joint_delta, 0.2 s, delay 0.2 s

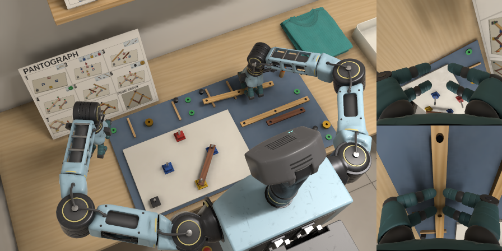R joints 91 39 -110 80 -83 68 44, 542 -211 849, 0 5 -100, -100 8 0, 9, tips 19 -12 110, 19 14 110, -19 13 110, -19 -12 110. L joints 108 66 -112 93 -83 84 -5, 493 371 958, 0 0 -100, 87 -50 0, 25, tips 18 20 109, 19 -21 109, -19 -21 109, -19 21 109. Torso joints 688. Base. Camera -139 309 2242, 41 -16 -90, -39 -92 -1

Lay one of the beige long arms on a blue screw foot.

R525431515580485529530491t500509493i500486490m500487490r500512491 L500500500500500500500499t500501500i500500500m500500500r500500500 B500500500
